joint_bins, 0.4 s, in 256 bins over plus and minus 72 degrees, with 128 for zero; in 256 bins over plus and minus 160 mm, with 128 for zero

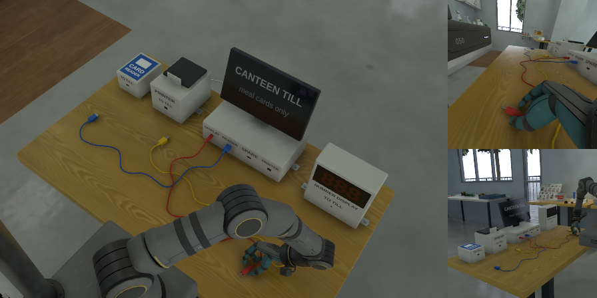R joints 31 64 -13 81 -145 -85 63, 329 -155 765, -56 22 -80, 37 93 0, 13, tips 13 22 105, 13 58 105, 5 37 62. Torso joints 533. Base. Camera -124 -334 1913, 51 32 -80, 58 -82 4

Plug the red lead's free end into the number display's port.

128 128 128 128 128 129 127 6 128 132 128 128 123 128 128 128 128 128 128 128 128
